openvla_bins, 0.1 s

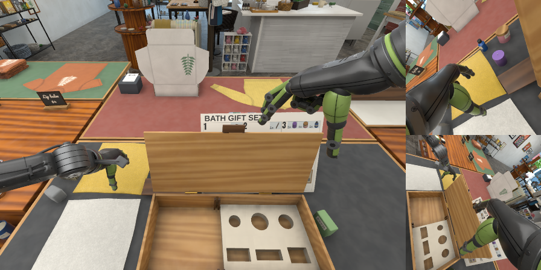R 156 -5 313, 0 73 69, -70 -49 52, 96, tips 15 -12 123, 24 105 124, 6 106 125, -10 40 66, -22 39 59. L -283 130 635, 0 73 68, -1 68 -73, 88, tips 15 5 125, 24 -98 126, 6 -99 126, -10 -40 66, -21 -39 60. Base. Head 0 43. Camera 640, 0 -73 -68

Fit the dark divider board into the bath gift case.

128 128 128 128 128 128 255 128 128 128 128 128 128 128 128 128 128 128 128 128 128 128 128 131 133 128 128 128 233 128 128 128 128 128 128 128 128 128 128 128 128 128 128 128 128 128 128 128 128
